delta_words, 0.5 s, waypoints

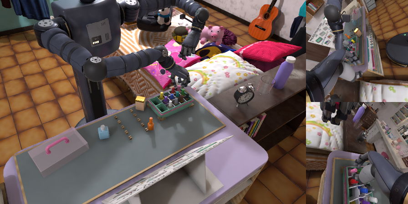R 154 740 927, 2 100 -1, 100 -2 5, 22, tips 14 28 124, 23 64 125, 6 65 125, -10 41 61, -22 41 54. L 197 670 1093, 0 100 0, 54 0 84, 24, tips 15 -27 124, 24 -66 125, 6 -66 125, -10 -40 66, -21 -39 60. Base. Camera 831, 2 68 73, 100 -3 0

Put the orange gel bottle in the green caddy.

R left 39 up 30 near 61 ccw 6 open 2t500499500i500502500m500501500r500500504l500500503 L right 0 open 1t500500500i500500500m500500500l500500500 B500500500
